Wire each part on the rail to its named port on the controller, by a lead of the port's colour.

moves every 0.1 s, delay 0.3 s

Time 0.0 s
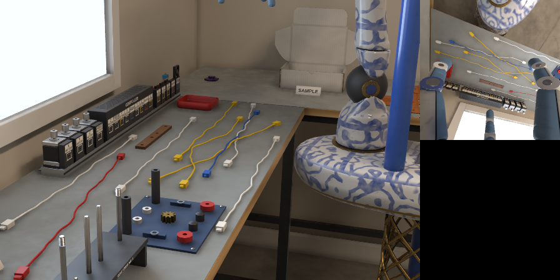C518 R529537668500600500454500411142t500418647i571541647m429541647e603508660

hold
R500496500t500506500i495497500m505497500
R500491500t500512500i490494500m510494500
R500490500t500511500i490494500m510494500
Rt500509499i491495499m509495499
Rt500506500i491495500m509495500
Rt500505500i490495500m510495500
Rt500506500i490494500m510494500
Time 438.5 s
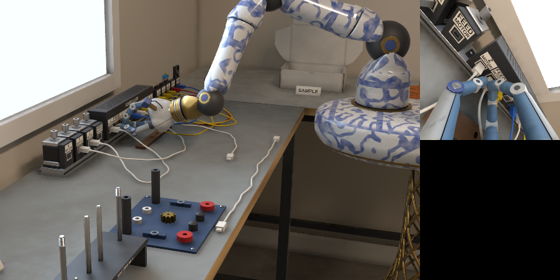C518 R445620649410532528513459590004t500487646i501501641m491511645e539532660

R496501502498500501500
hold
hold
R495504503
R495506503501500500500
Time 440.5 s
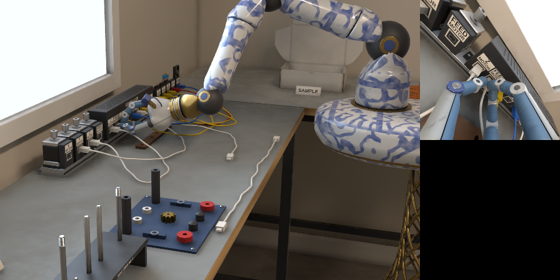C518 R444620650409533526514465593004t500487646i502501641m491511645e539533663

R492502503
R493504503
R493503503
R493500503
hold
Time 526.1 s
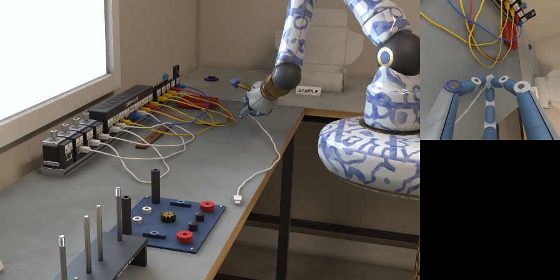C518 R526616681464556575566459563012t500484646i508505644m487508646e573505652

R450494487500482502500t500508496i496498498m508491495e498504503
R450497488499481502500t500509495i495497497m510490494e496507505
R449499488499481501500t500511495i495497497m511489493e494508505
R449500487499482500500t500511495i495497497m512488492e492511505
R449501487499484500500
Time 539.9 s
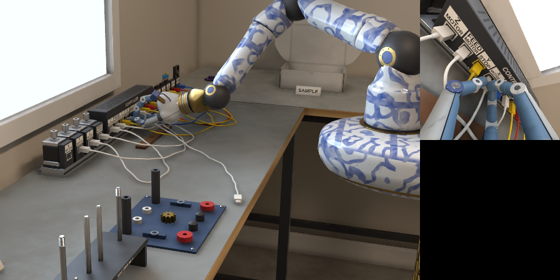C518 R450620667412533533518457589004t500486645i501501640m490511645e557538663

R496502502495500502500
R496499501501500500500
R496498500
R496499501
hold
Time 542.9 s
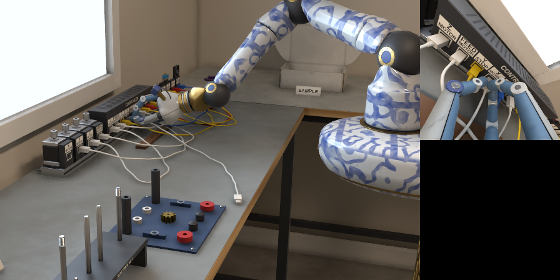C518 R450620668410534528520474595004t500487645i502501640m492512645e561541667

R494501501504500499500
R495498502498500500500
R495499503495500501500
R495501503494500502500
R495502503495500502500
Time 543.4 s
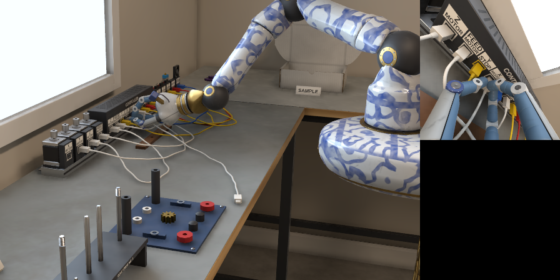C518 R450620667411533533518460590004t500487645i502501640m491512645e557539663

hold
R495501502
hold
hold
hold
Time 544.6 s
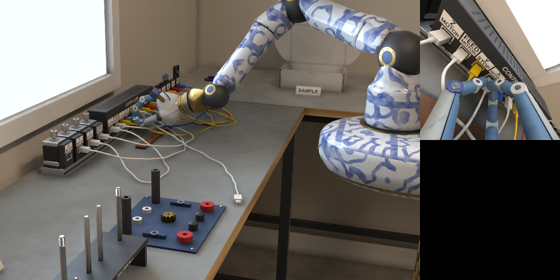C518 R450620667410533530519468593004t500487645i502501640m492512645e559540665

R493502503
R493500503
R493502503
R493504502
R494503502
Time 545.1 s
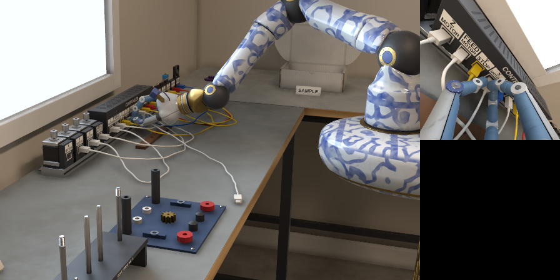C518 R450620667410533530519468593004t500487645i502501640m492512645e559540665

R493501502
R493500502
hold
hold
R494504503499500501500
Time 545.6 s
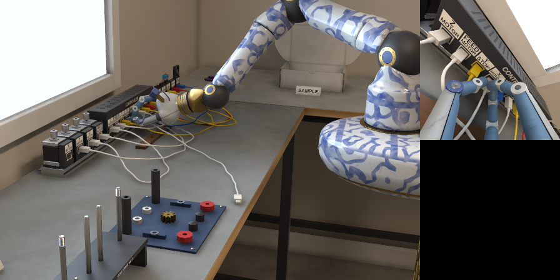C518 R449620667411533530519468593004t500487645i502501640m492512645e559540665

R494505503498500501500
R494502503498500501500
R494499502
R494502502
R495505502
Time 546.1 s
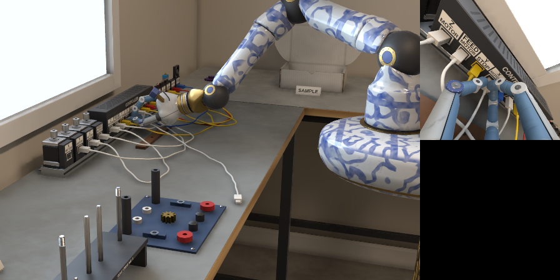C518 R449620668410533529519469593004t500487645i502501640m493512644e559541665

R497503502m508486493
R498499502
hold
R499501501
hold
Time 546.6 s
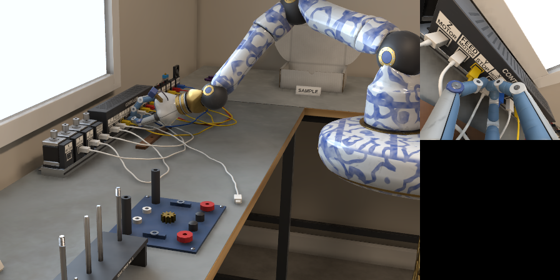C518 R448620668410532529519470593000t500488644i501499639m498511642e559542665

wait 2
Rt500493502i516510507m488503503
hold
R499502501t500493502i515510507m488503503
Rt500493502m487502504
R498503500m486502505
R498502500t500493503i503502502m485501505
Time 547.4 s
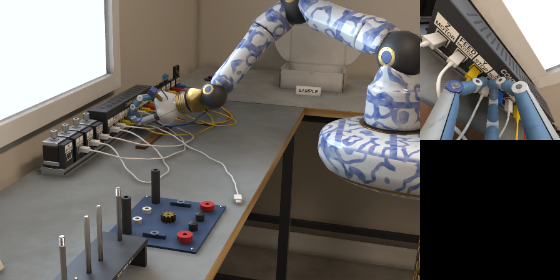C518 R448619668410532529520470593008t500486645i509504643m495510643e559541665

Rt500492503m485501505
R498502500i504503502m485500504
R497500500t500492503
R497499499i504504502
R498498499t500492503m498502501
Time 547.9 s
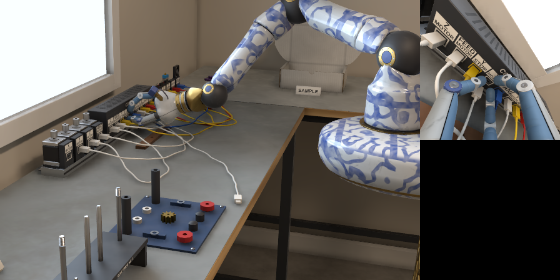C518 R448619668410532529520470593020t500483646i514508646m481508647e559541665

R499497499i505504502m501502500
R502496498i506504503m502501500
R506495496i506504503m504501500
R510495496m505502499
R513497495i500499500m505502499
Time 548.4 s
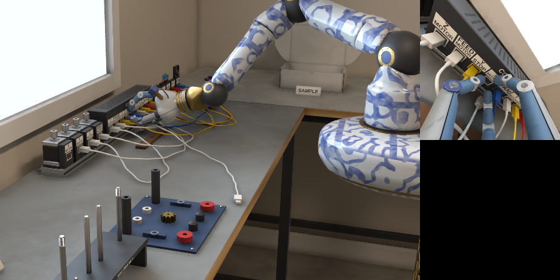C518 R448619668410533529519470593026t500480647i515509646m476509648e560539665

R511498497t500500499i497498499m504500499
Rt500505498i497497498m503499499
hold
R500500500t500504499
Ri499500500
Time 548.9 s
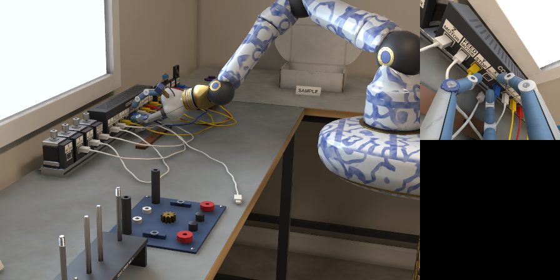C518 R453617666410533529519470593029t500476648i518511648m482511647e562537666

hold
R500500500
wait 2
R501500500500501497500t500503499i497498499m503498499
R503500500500502494500t500510496i488493494m512493494
R505500499501503489500t500503499i496497498m504497498
R507499500501504484500t500509496i489493494m512493494
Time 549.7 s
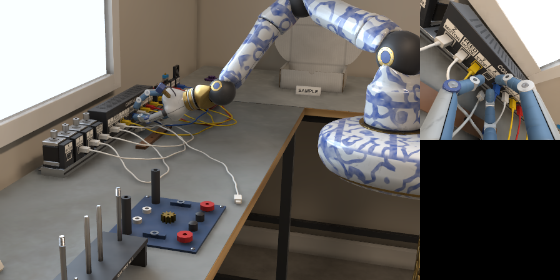C518 R453617666410533529519470593023t500480647i516510647m483510647e562537666

R508499500500505482500t500496502i506503503m495503503
R508499500500506481500e490468466
R508501500499505481500i507505504
R507501500498504482500
R505504501497504486500
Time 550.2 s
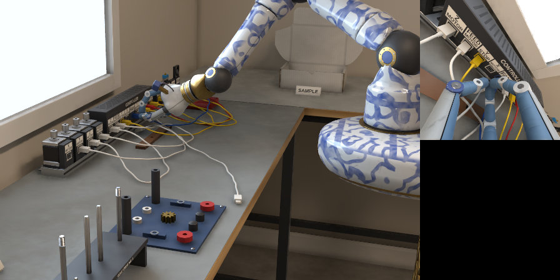C518 R457618667422553535518465592007t500487645i509505644m491505644e558522654

R501507501497504491500
R499510501498504494500
R499511501499503496500
R500509501499503498500
R500506501499502499500
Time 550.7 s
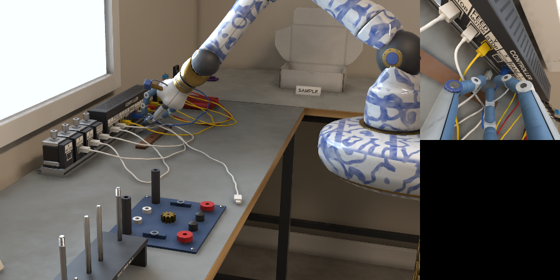C518 R460621667440571537516465592018t500483646i514508646m486508646e552516640

R500503501
hold
hold
hold
hold
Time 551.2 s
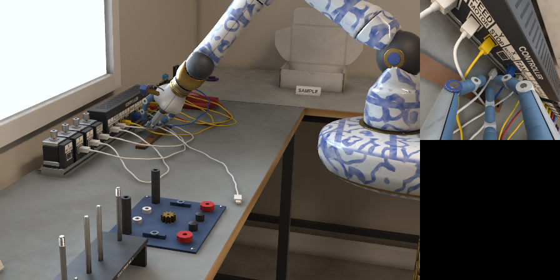C518 R459624667443573538518466592018t500483646i514508646m486508646e550518639

R500501500t500504500i496497500m504498500
R500502499
Rt500504500i496497500
R500501500t500504500i495497500m504497500
Rt500504500i495498500m504498500
Rt500504500i495498500m504498500
Rt500504500i495497500m504497500
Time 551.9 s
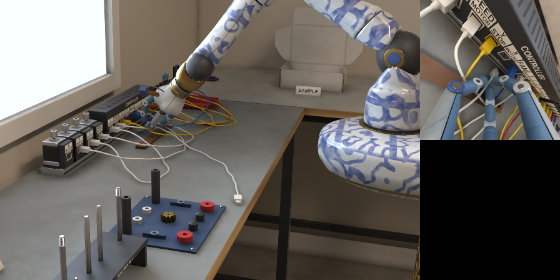C518 R459625667443573538518466592009t500487646i511506647m489506646e549518639

Rt500505500i495497500m505497500
Rt500506499i494497499m506497499
R501500500t500507499i494496499m507496499
R502498499t500508499m508495498
R504496497501500501500t500507498i495497497m506496497
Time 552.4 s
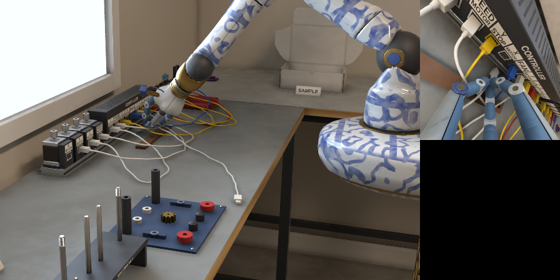C518 R459625667443573538518466592001t500491648i506503648m492505648e549518640

R507493495502500502500t500509496i489494494m510494494
R510490494502500504500t500513493i485491491m515491491
R513486492503500506500t500514492i483489489m518489489
R515484492505500507500
R518483492506501509500
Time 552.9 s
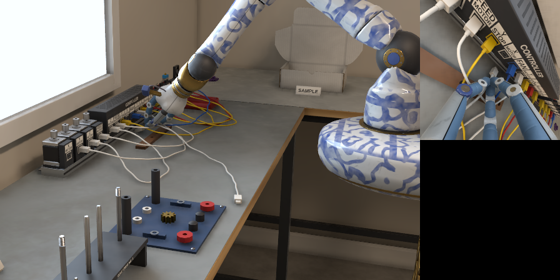C518 R461623666442572539518465592000t500493649i506504649m493505649e551517640

R521484493506501509500
R524485495505502508500
R525489496504503505500
R520493497502503503500
R513496500501503502500
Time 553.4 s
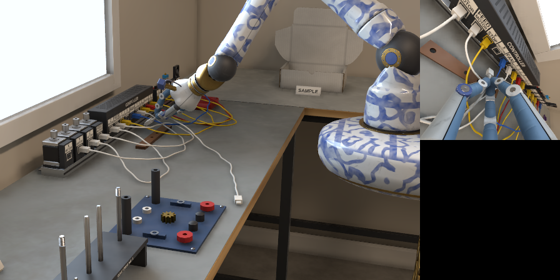C518 R470614662433559546525460588000t500494648i505503649m494504649e559510643

R507498501
hold
hold
hold
hold
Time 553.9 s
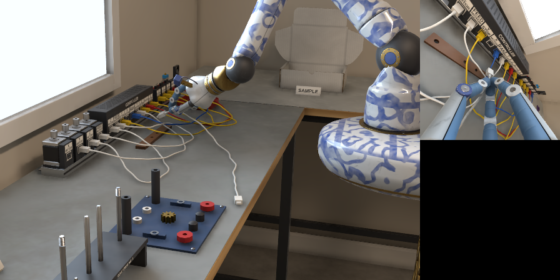C518 R478611661432554550530458586000t500494648i505503649m494504649e561508643

R505499500499502498500
R512499500498504496500
R523498501496508494500
R531497501493511492500
R536496502491513491500e517480488
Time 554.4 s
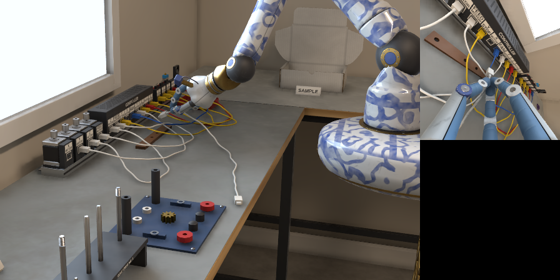C518 R480611661435557551531459586000t500494648i505503649m494504649e562506641

R539496502491514490500e519480488
R539499504490515491500
R537501505490515491500
R534505508490515492500
R532508510490514493500
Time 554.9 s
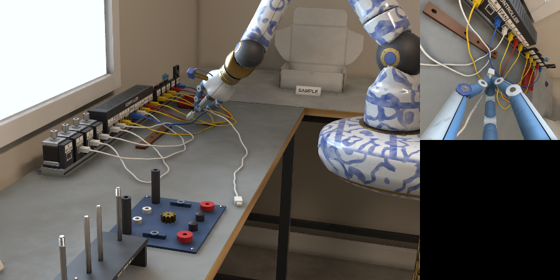C518 R499610662456572554545466583000t500494648i505503649m494504649e570496635

R529510511490513494500
R527509510490512494500
R520507507492509496500
R513505505495506497500
R507503503498504498500
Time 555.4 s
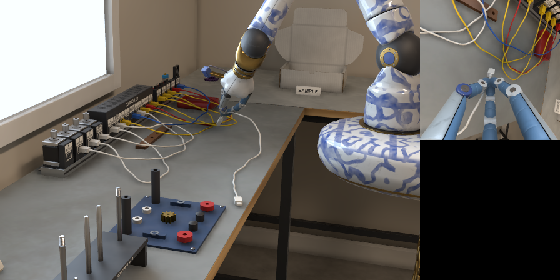C518 R515614666476584548559473576000t500494648i505503649m494504649e574493635

hold
hold
hold
hold
R501500501500502500500
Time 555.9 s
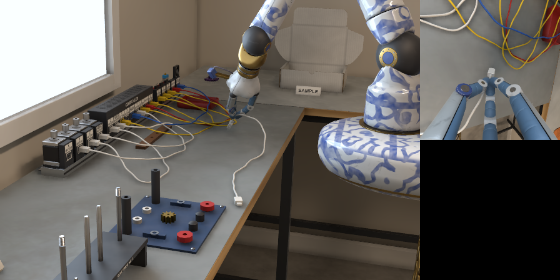C518 R520616668483588545564476573000t500494648i505503649m494504649e576493636

R503500503500505500500
R506501505499509500500
R509501507499513500500
R510501509500515500500
R511501510500517500500
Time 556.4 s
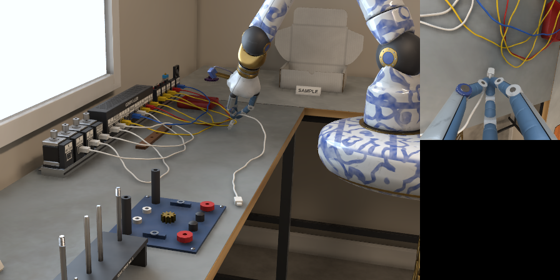C518 R521616669486588545569476568000t500494648i505503649m494504649e576494637

R512502510499518500500
R512502510499518500500
R510502510500516499500
R509501509500514499500
R507500506500511500500
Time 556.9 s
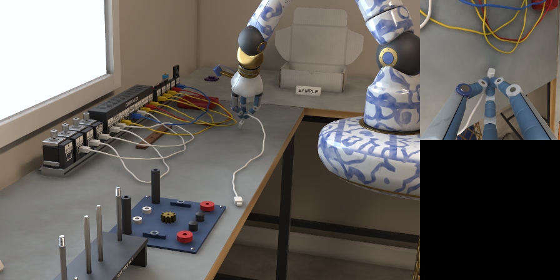C518 R527617673498589546585477548000t500494648i505503649m494504649e575495638

R505500504500508500500
R502500502i483490489
hold
hold
hold
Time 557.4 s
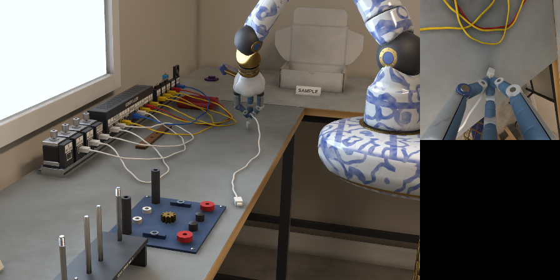C518 R531618676508589546593477529000t500494648i505503649m494504649e574496640

hold
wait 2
R500502500t500512494i485491490m515491491
R500503500t500505496i492495494m508495494
R500503500t500498498i501500497m499500497
Rt500496498i504502497m496501497
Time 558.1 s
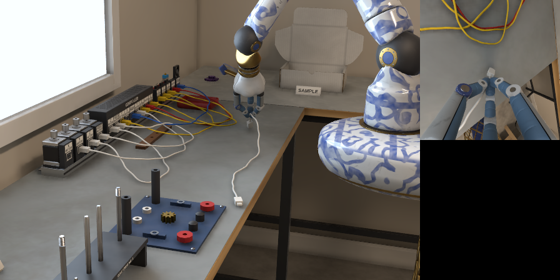C518 R531618676508589546593477529000t500494648i505503649m494504649e574496640

Rt500496499m497501498
Rt500497499m497501498
R500501501500498499500m499501500
R500502502499495498500t500501500
R500503503499492496500m500500501
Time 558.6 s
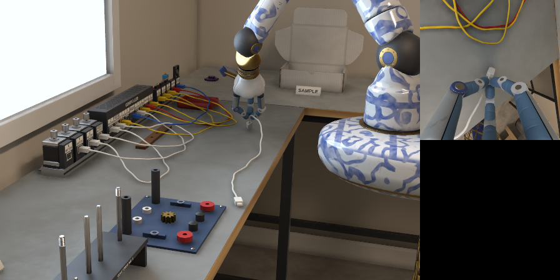C518 R531619676508589546593476529005t500489647i508505646m491505646e573497640

R500504503499490495500t500501500e501504507
R500505503499489494500e500504508
R501505503499489494500
R501504503500490495500
R500503503500491496500
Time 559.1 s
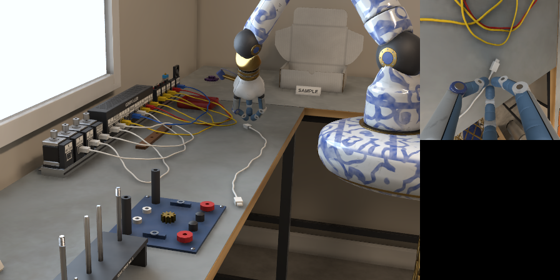C518 R531620678508589545587472541006t500489646i509505646m490506647e573498642

R500503502499492496500
R500503502499494497500
R500502501500497498500
hold
R500499500
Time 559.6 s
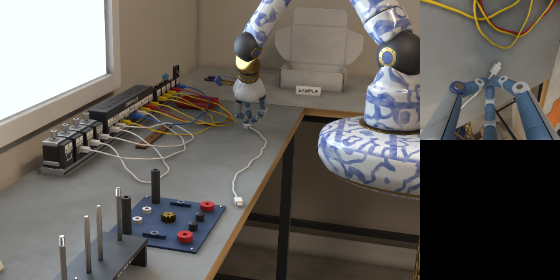C518 R531623679508589545576465555006t500489646i509505646m490506647e573500644

hold
hold
hold
R501500500502498501500t500494501i505503501m496502500
R502501501505496502500
R502501501509493503500t500495500i504502500m496502500
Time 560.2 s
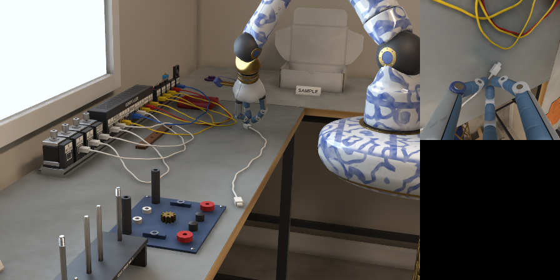C518 R531623679508589546575464556006t500489646i509505646m490506647e572500645

R502501502512492504500i502501500
R503501502513491505500
R504502502513490507500
R504502502512489508500
R504502502512489509500
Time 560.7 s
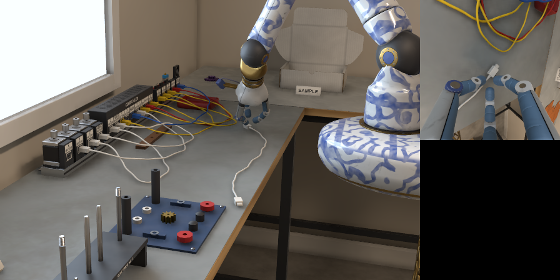C518 R532623680501583556571460558017t500483647i514508647m486508647e570499641

R504502503511489510500
R503502503510489511500
R502504503508490510500
R500505503506492508500
R500507503503495505500
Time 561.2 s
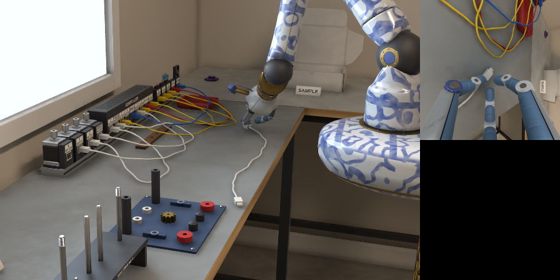C518 R533624682478568570566457562017t500483646i514508647m486508647e568503643

R501509502
R501508501
R500506501501500500500
hold
hold
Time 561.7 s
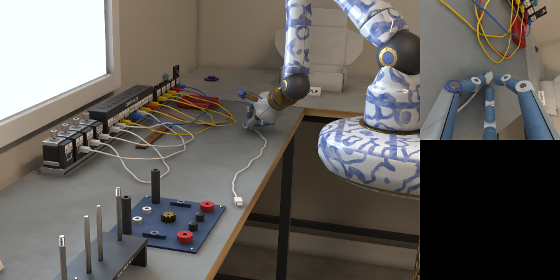C518 R534627683462558572564459566017t500483646i514508647m486508647e565511652

hold
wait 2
R499501500t500505500i495497500m505497500
R499503500
R499503500t500505500i495497500m505497500
R499502500t500505500i495497499m505497499
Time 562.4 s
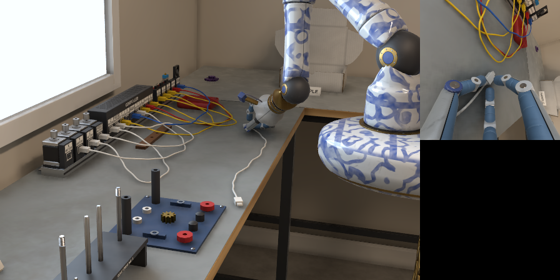C518 R533628683463557573564459565017t500483646i514508647m486508647e565512652

R500501500t500505500i495497500m505497500
R500501500t500505500i495497500m505497500
Rt500500499i496497500m500500499
Rt500500499i494497499m500500499
Rt500503499i497498498m504498498
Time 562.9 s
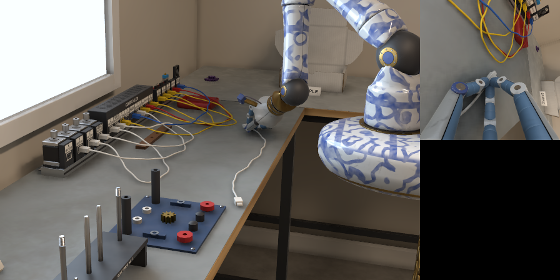C518 R533629683463557573564459565002t500491647i507504647m492505647e564513653

Rt500507497i493497495m509495496
R500499500t500508497i492496495m510494496
R500497500t500506497i493497496m508495496
R500493500
R500491500
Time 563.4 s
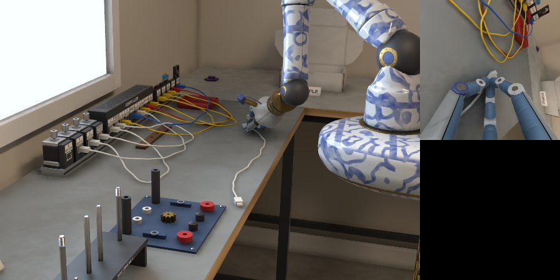C518 R533629683463557573564459565000t500491647i505503647m493505647e564514653

R500491500
R500492500t500505498e508493499
R500495500e506495501
Re503498501
hold
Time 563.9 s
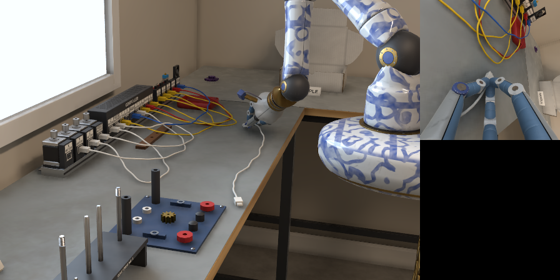C518 R533625683462557573564459565000t500491647i506503647m493504647e566510651

hold
hold
R498496502500498501500
R496492504501496501500
R492486506503493502500
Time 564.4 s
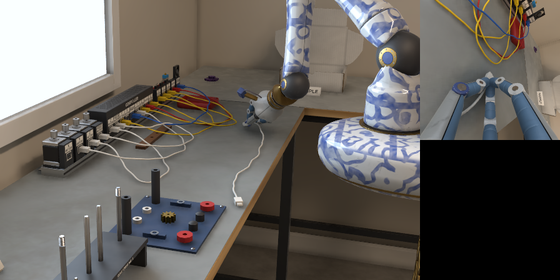C518 R533625683463557573564459565000t500492647i506503647m493504647e567509651

R487483506504491502500
R483484501504489503500
R480488494504488503500
R477492487504488504500
R476495482504488504500
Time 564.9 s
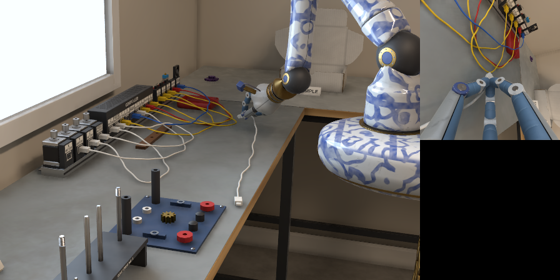C518 R529619686453553571557458570000t500492647i506503647m493504647e570506650

R475496481504488504500
R473496482504487504500
R471496484503487504500
R469496485503488505500
R469496486503488505500
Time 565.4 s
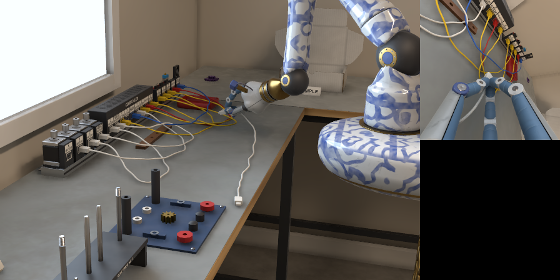C518 R514615677434544561542455579000t500492647i506503647m493504647e568507650

R469496486503487505500t500506497i492496495m508495495
R471497487503488504500i493496496m508495496
R473497488502489504500i492496495m509495495
R479497491502492503500i493496496m507495496
R487498493501494502500
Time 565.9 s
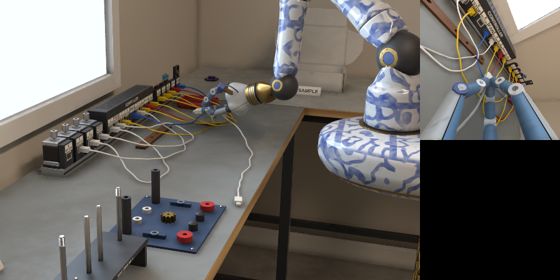C518 R499613670420536548530454583000t500492647i506503647m494504647e564511650

R494499496i493497496m507496496
R498500499500499501500t500505497
hold
Rt500505498
hold
